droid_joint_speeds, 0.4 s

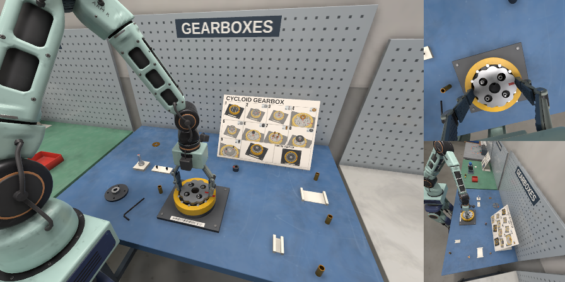R joints 3 33 -31 127 37 28 -64, 357 -190 77, 0 0 -100, 2 -100 0, 105. Torso joints 441. Base. Camera -81 -398 584, 80 25 -54, 28 -96 -3

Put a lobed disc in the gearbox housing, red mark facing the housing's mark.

[0.02, 0.02, 0.02, 0.00, 0.02, -0.02, -0.02, 0.31, 0.000, 0.000, 0.000, 0.000]
